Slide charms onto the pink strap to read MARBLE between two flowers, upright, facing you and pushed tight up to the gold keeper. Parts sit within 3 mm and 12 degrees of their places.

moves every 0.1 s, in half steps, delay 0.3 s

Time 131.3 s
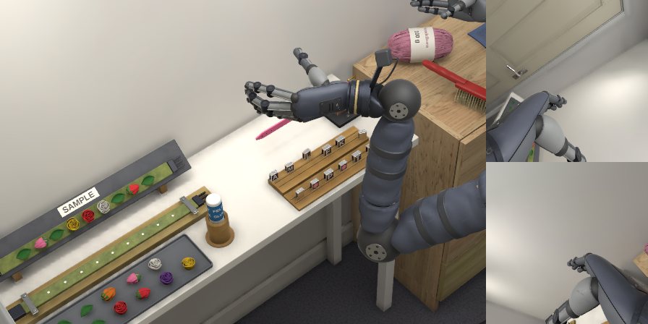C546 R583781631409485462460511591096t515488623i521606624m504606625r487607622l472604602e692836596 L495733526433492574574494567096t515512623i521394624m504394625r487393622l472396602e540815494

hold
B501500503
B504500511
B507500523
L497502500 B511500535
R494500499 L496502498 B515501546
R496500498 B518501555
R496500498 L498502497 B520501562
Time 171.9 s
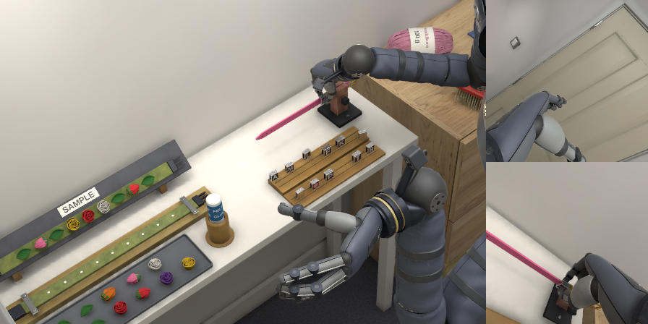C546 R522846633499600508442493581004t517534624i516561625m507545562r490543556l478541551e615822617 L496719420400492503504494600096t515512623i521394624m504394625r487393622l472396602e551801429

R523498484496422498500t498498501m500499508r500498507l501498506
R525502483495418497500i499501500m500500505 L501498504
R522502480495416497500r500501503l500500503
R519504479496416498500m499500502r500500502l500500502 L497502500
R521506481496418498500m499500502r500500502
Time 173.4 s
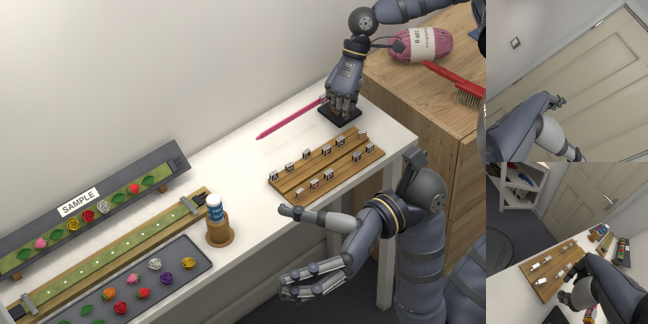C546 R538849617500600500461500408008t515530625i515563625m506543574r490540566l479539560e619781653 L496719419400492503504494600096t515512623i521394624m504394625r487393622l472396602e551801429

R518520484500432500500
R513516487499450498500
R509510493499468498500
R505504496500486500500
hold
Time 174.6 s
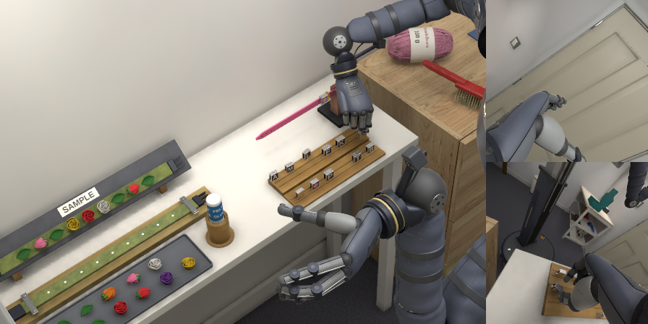C546 R543856612500600500531500405008t515530625i515563625m506543574r490540566l479539560e606789650 L496719419400492503504494600096t515512623i521394624m504394625r487393622l472396602e551801429

R510530503
R503528500
R499518498
hold
hold
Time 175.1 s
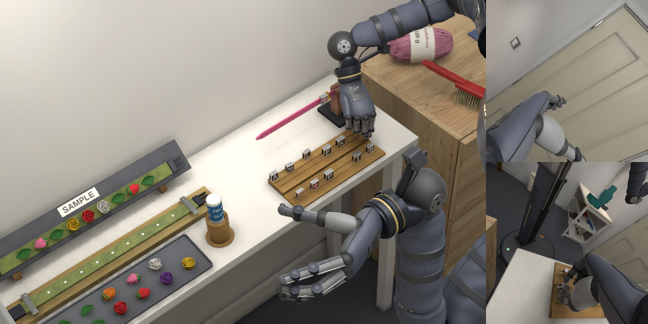C546 R545862613500600500528500404008t515530625i515563625m506543574r490540566l479539560e607791649 L496719419400492503504494600096t515512623i521394624m504394625r487393622l472396602e551801429

hold
Rt500505500i500496500
Rt500506500
Rt500506500i501495500
Ri501495500
Rt500500499i501495500
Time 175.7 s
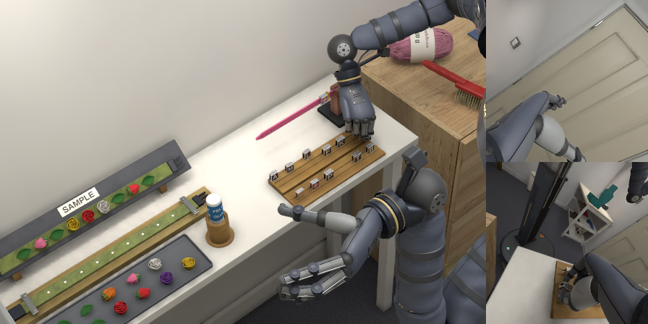C546 R545863613500600500528500404003t515534625i515561625m506543574r490540566l479539560e607792649 L496719419400492503504494600096t515512623i521394624m504394625r487393622l472396602e551801429

Rt500503499i500498500
Rt500508498i500496499m500500499
Rt501512497i501493497m500500497r500500497l500500497
R500496500t501513496i501491496
R500476500t501512496i502490496m500500497r500500497
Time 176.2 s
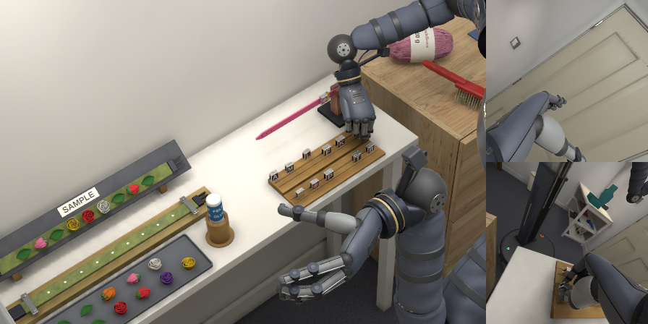C546 R545863613500600500528500404001t515535625i516557626m506543574r490540566l479539560e607792649 L496719419400492503504494600096t515512623i521394624m504394625r487393622l472396602e551801429

R497452500500504500500m500500497r500500497l501501498
R485444494500520500500m500500497r500500497l501501498
R470450488500538500500m500500497r500500497l501501498
R454468480500560500500t501510497m500500497r500500497l500500498
R440484476500576500500
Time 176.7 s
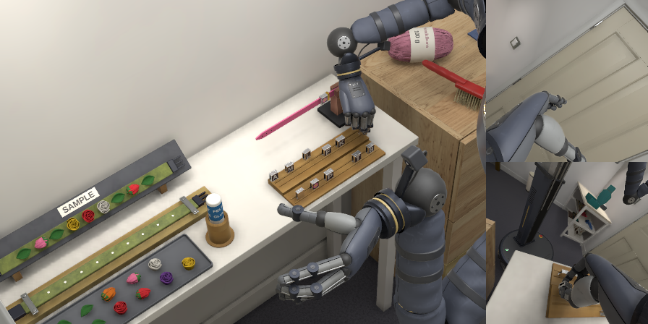C546 R543854612500600500522500402000t515537624i516558625m507544569r490540561l479540555e608787651 L496719419400492503504494600096t515512623i521394624m504394625r487393622l472396602e551801429

R435494473500582500500m500500497r500501497l500500498
R433494474500584500500
R433494474500584503500i501489496m500500497l500501498
R432494472500584503500e497538477
R430494473501584502500t502511497m500501498r499501499e489558463
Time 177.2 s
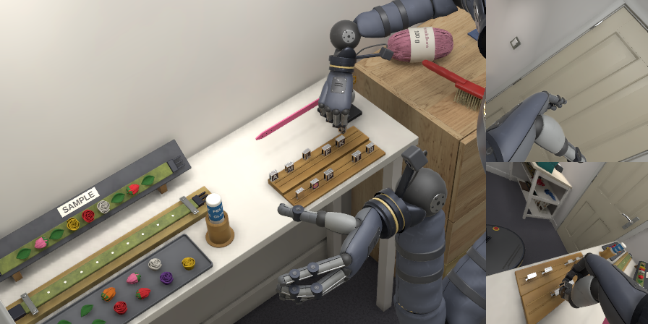C546 R528850606501600500457501410000t515537624i516558625m507544565r491541557l479540552e610789650 L496719419400492503504494600096t515512623i521394624m504394625r487393622l472396602e551801429

R429496475501584502500e481576446
R429498477501584502500e470588430
R427496479501584502500r500502499l500501499e456592412
R425496480501584502500
R425498480501584502500
